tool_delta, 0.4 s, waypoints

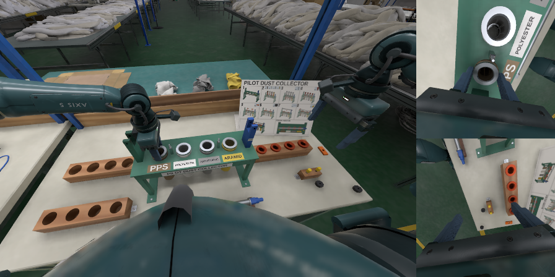R 351 290 294, 0 100 -1, -16 1 99, 110. L -177 397 298, 0 100 1, 16 1 -99, 54. Base. Head -10 48. Camera 619, 0 75 67, 100 0 0

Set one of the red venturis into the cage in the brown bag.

R516537518500500503460 L500501487500500500517
